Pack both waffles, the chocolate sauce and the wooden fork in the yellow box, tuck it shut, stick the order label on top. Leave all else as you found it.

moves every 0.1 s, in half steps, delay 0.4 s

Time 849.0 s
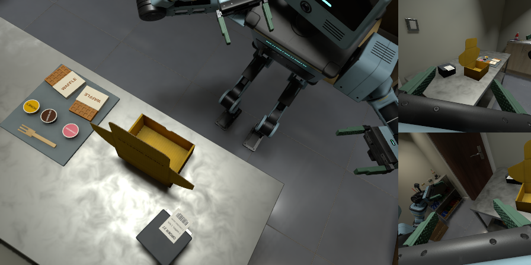C566 R556650389532528410407528476110e485688449 L622668316401508489491522597110e725720344

hold
B500499500
B502496502
B503492503
B505488505
B506485506
B508481508
B509478509
B511475511
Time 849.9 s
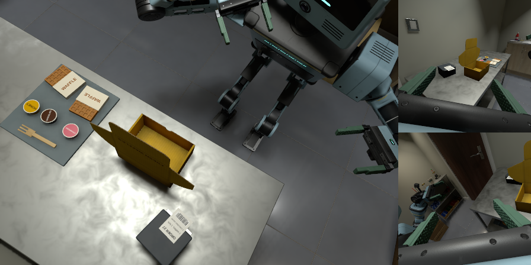C566 R555650389532528410407528476110e483688449 L621668316401507488490522597110e724720345

B512472512
B513470513
B514468513
B514466514
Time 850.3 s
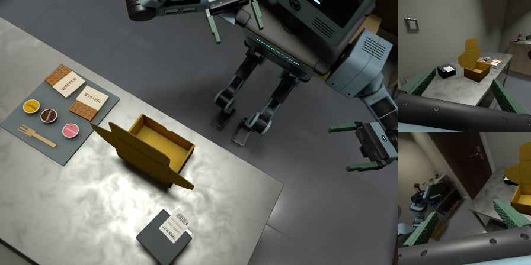C566 R547650389535528411408528473110e471688446 L615668318401508486488522597110e716720351

B515465515
B516464515
B516463515
B516462516
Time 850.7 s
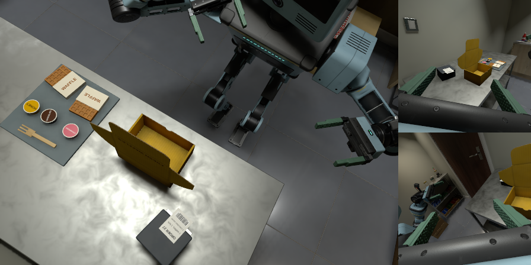C566 R534650389538528412409528469110e457688443 L606668321402507482484522596110e705720358

B516462516
B515463515
B515464515
B515465515
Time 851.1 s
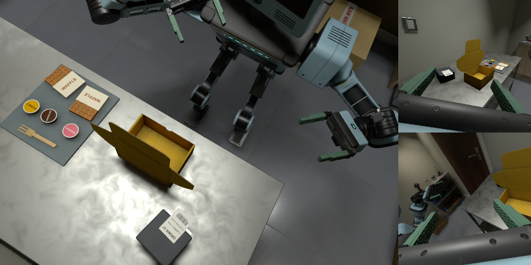C566 R522650388542528414410528466110e444688440 L596668323403508478480522595110e695720363

B514467514
B513469513
B512472512
B511474511
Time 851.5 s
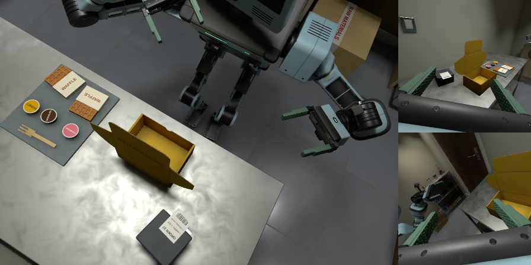C566 R506650387547528416412528461110e423688433 L583668326404508472475522594110e678720372

B510477510
B509480508
B507483507
B505487505
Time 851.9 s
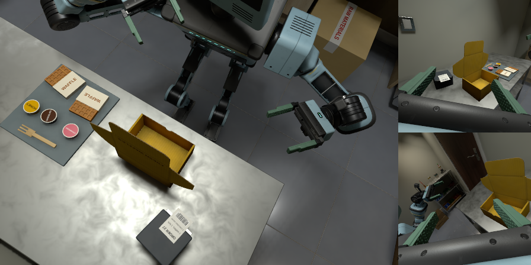C566 R494650385550528418414528457110e410688429 L574668327405508469471522593110e668720377

B504491504
B502494502
hold
hold
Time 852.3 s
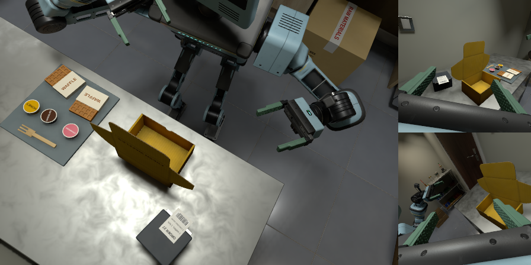C566 R487650383552528419415528455110e404688426 L568668328406508467469522592110e662720379

hold
hold
hold
hold
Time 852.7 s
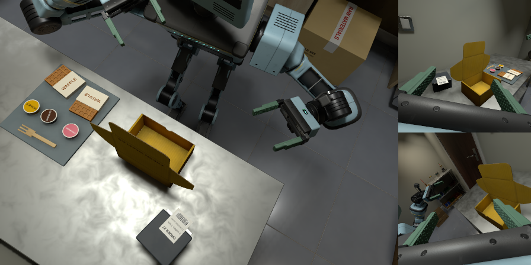C566 R485650383552528420415528455110e401688425 L566668328406508466468522592110e660720380

hold
R475522487512508504494
R448542474523518507500
R439550469528522507500
R441550470529522508500
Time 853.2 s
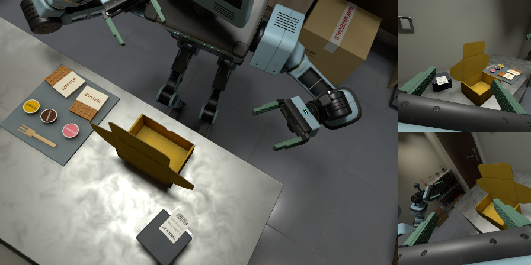C566 R485650383552528420415528455110e401688425 L566668328406508466468522592110e660720380

R442550473529520510500
R443550475529520510500
R443554480529522510500
R446558484527522509500
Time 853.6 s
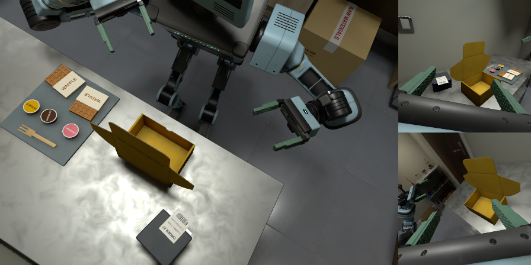C566 R476657379542541419410530468104e399689429 L566668328406508466468522592110e660720380

R450562488527522509500
R452564493529522510500
R453568501529522510500e489496526
R457574505527520509500e488496532
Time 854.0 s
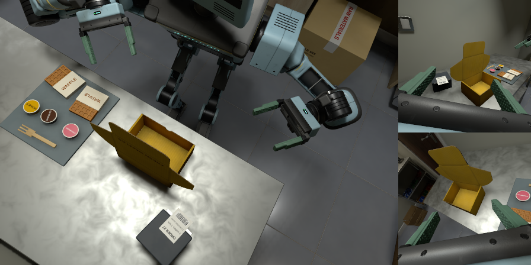C566 R462670373524563426404528492104e398690434 L566668328406508466468522592110e660720380

R460578513527520509500e491504527
R461582516528522507500e493498528
R462582517527522509500e492500525
R463580519529520510500e497498514
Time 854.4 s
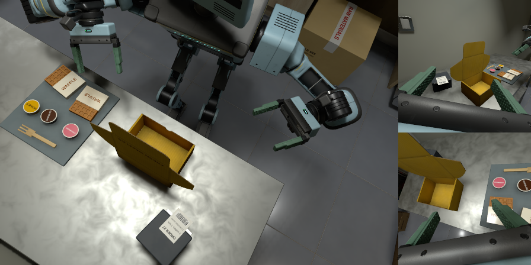C566 R451685372508579439403521514104e396690438 L566668328406508466468522592110e660720380

R465582520529520508500e499500511
R467576517525520508500e498508508
R480548512515512505500
R493514505
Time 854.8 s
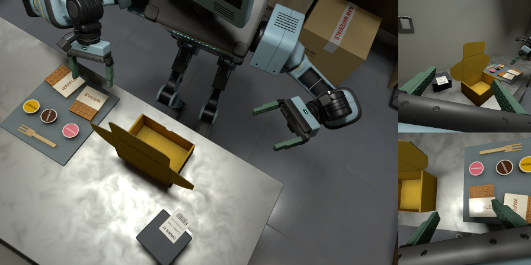C566 R443703375495590457406510532104e394690443 L566668328406508466468522592110e660720380

hold
hold
hold
hold
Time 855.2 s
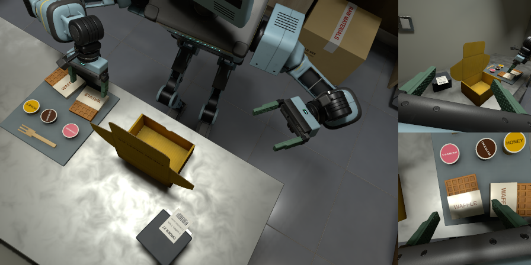C566 R437716378486595472410500544104e394691445 L566668328406508466468522592110e660720380

R499542479
R497580462500502500500
R495576470
R495548484
R496526494
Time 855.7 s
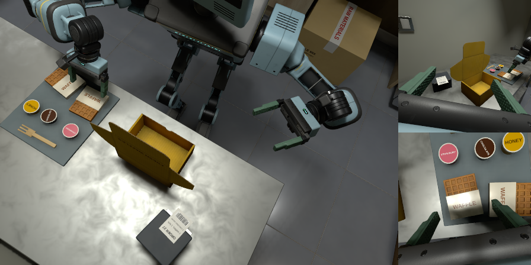C566 R437717378486595472410500544104e394691445 L566668328406508466468522592110e660720380

R497514496500500500483
R499506497
R501504498
hold
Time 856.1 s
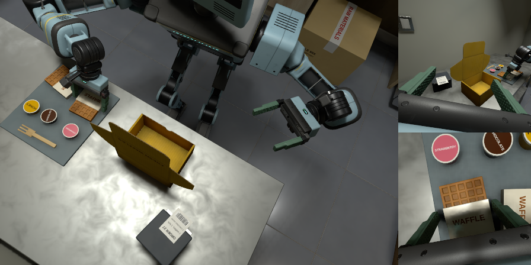C566 R436731372486595472410500544104e395698444 L566668328406508466468522592110e660720380

hold
hold
hold
R502468496
R507432490
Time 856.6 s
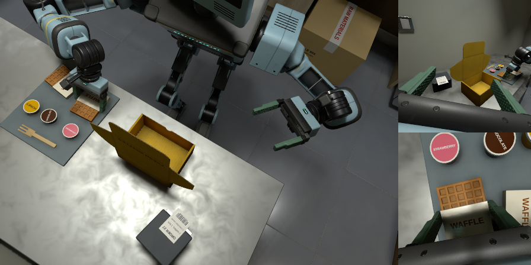C566 R436732372486595472410500544089e395699443 L566668328406508466468522592110e660720380

R524420470500502500500e512454446
R543428450e522430426
R555440440499504502500e533430418
R563450438e541436420
R573468441500502500500e550446420
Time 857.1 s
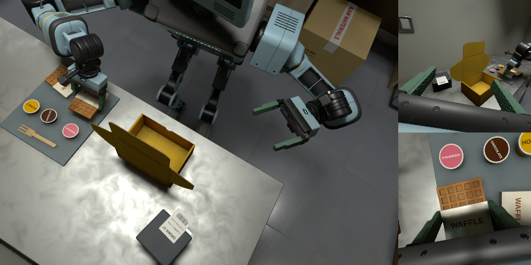C566 R437723370486595472410500545089e396696441 L566668328406508466468522592110e660720380

R580482444500504500500e553450426
R585492447e559462429
R588496446497502501500
R588500446498502499500
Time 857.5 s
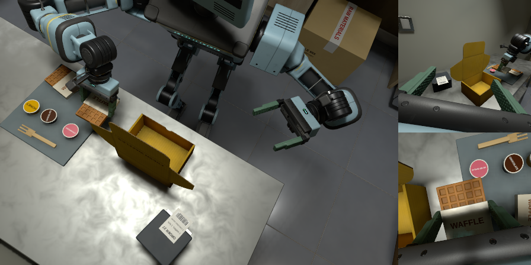C566 R452710355485595473412500547089e405679419 L566668328406508466468522592110e660720380

R587502448500504500500
R587500448
R589498449498502499500
R589500449498502499500
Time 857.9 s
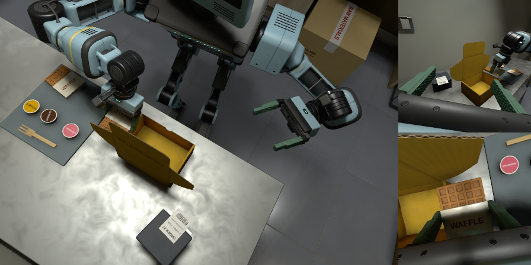C566 R471709343485595473413500549089e420673403 L566668328406508466468522592110e660720380

R581500451497502501500
R550500472
R515500492
hold
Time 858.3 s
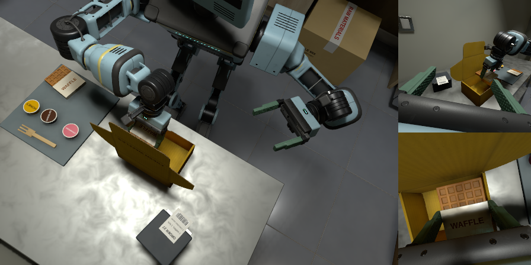C566 R488709333484595474414500551089e434672393 L566668328406508466468522592110e660720380

hold
R491536500
R484574501500498500500
R486594502
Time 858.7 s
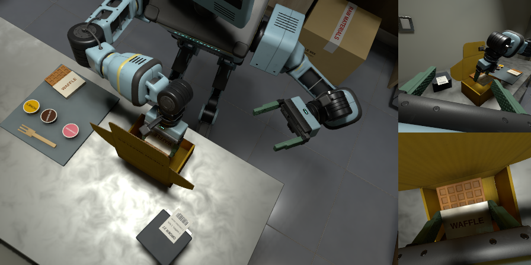C566 R497709328484595473414500552089e446672387 L566668328406508466468522592110e660720380

R496594500
R500570500e496528500
R500538500e497514501
R499516502e497508501
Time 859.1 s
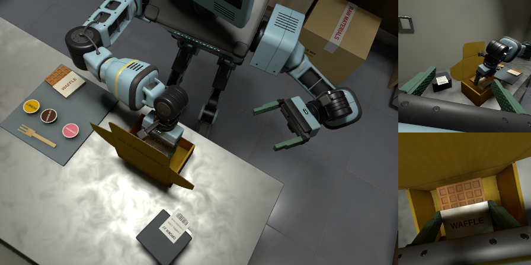C566 R495720328484595473414500551089e443676387 L566668328406508466468522592110e660720380

R499510502501500498514
hold
R501500498
hold
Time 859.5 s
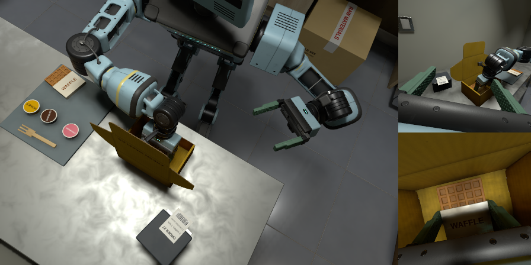C566 R495733328484595473414500551089e442684387 L566668328406508466468522592110e660720380

hold
hold
R500454500
R499410502
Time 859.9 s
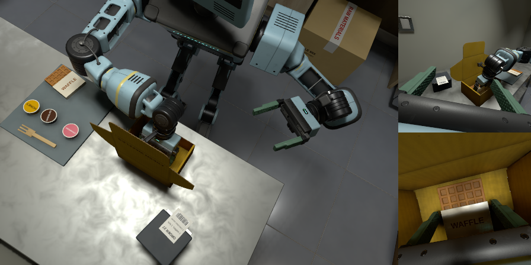C566 R495734328485595473414500551103e442684387 L566668328406508466468522592110e660720380

R493394510500496500500
R482406518500490500500
R460438538500480500500
R440470557500468500500
R430490567500464500500
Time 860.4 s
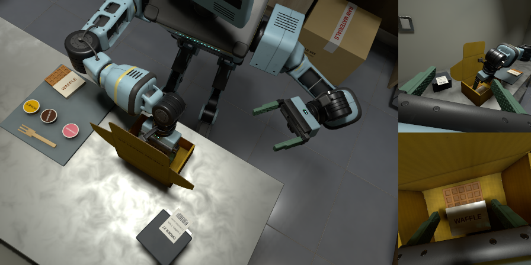C566 R494721328485595473414500550103e441676388 L566668328406508466468522592110e660720380

R429498569500464500500
R432502568500464500500
R432502568501462498500
R429502569501462498500e425514590
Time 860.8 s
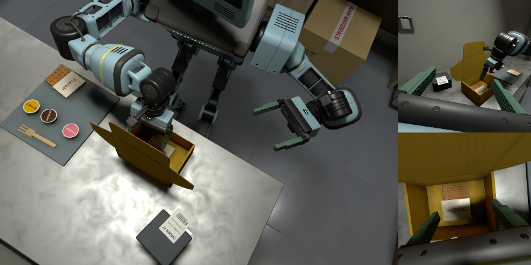C566 R487709336489595471407500537103e431673394 L566668328406507466468522592110e660720380

R428502567500464500500e430514597
R429504565500464500500e439516602
R428506562501464498500
R423508559501464498500
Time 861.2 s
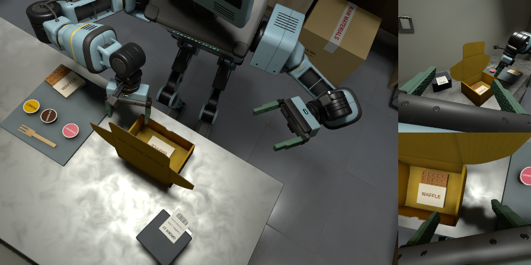C566 R469709353499595467400501506103e407677416 L566668328406507466468522592110e660720380

R420508556498462499500
R421508554498462499500
R419512553500464500500
R416512551500464500500
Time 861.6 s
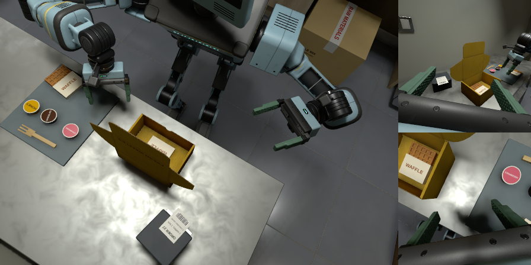C566 R455710366507594467402501481103e398680434 L566668328406507466468522592110e660720380

R416512549500462500500
R416512549500462500500
R416512551498462499500
R416514551498462499500
